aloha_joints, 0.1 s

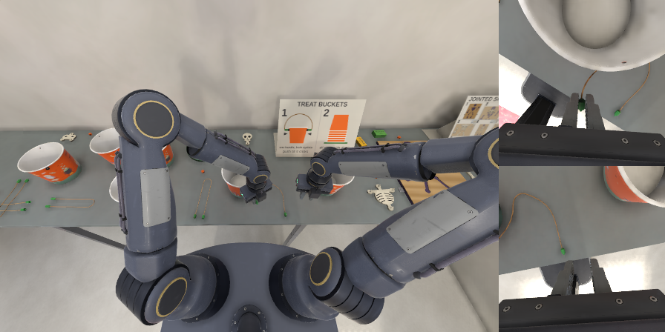R joints 25 22 30 128 -47 45 -133, 344 -221 155, 0 -1 -100, -11 -99 1, 25. L joints -24 49 17 112 -45 42 -74, 348 -26 116, 0 -1 -100, 51 -86 1, 10. Torso joints 574. Base. Head 0 54. Camera 45 -1 778, 58 0 -81, 0 -100 0
[-0.415, 0.853, 0.291, 1.956, -0.785, 0.736, -1.283, 0.09, 0.441, 0.385, 0.518, 2.226, -0.823, 0.782, -2.324, 0.23, 0.574, 0.000, 0.000, 0.000, -0.002, 0.950]

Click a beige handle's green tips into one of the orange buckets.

[-0.372, 0.750, 0.272, 2.005, -0.730, 0.755, -1.221, 0.00, 0.324, 0.459, 0.506, 2.305, -0.932, 0.722, -2.140, 0.23, 0.574, 0.000, 0.000, 0.000, -0.001, 0.950]
